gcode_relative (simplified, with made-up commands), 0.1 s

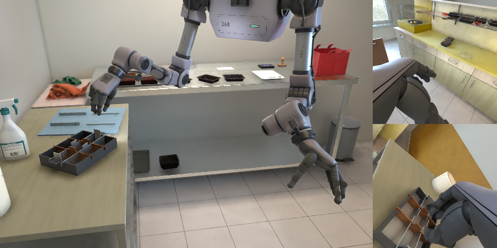R 517 -354 167, 18 -29 -94, 97 22 12, 29, tips 15 25 125, 22 69 125, 5 69 126, -11 40 66, -27 38 59. L 513 422 104, 64 2 -77, 12 -99 7, 96, tips 15 12 123, 26 -105 124, 5 -106 125, -16 -106 122, -40 -102 103. Base. Camera 1241 494 595, -76 -49 -42, -54 84 0

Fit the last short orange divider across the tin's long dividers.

M2
